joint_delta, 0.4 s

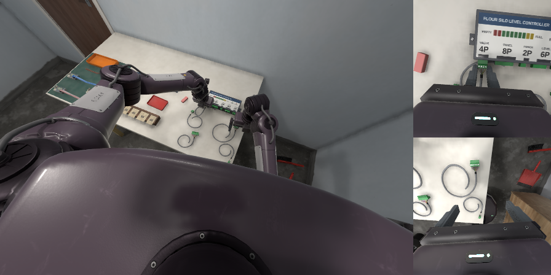R joints 2 -6 -15 104 -16 -108 31, 435 -87 150, 0 0 -100, 0 -100 0, 110. L joints 68 21 -104 56 -42 -14 113, 623 141 37, 33 -6 -94, -18 -98 0, 20. Torso joints 845. Camera 113 14 751, 38 9 -92, 23 -97 0

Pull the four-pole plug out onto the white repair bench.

R499500499502500500501500 L499512501521501490505480
